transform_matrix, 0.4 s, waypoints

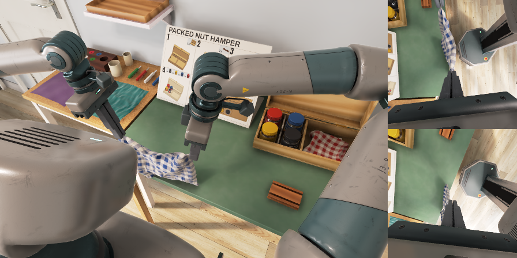R 385 -13 1031, -1 18 -98, -99 -10 -1, 1. L 391 218 1032, -1 -22 -98, -100 6 0, 2. Base. Camera 28 -169 1569, 61 26 -75, 33 -94 -5
right matrix: 0.101 -0.995 -0.012 0.385 -0.978 -0.102 0.183 -0.013 -0.183 -0.007 -0.983 1.031; gripper: 0.001
left matrix: -0.056 -0.998 -0.008 0.391 -0.974 0.056 -0.217 0.218 0.217 -0.005 -0.976 1.032; gripper: 0.002
base: 0.000 0.000 0.000

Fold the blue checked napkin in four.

right matrix: -0.061 -0.998 0.012 0.368 -0.977 0.063 0.203 0.004 -0.203 0.001 -0.979 1.035; gripper: 0.000
left matrix: -0.062 -0.998 -0.010 0.383 -0.976 0.063 -0.210 0.243 0.210 -0.003 -0.978 1.036; gripper: 0.000
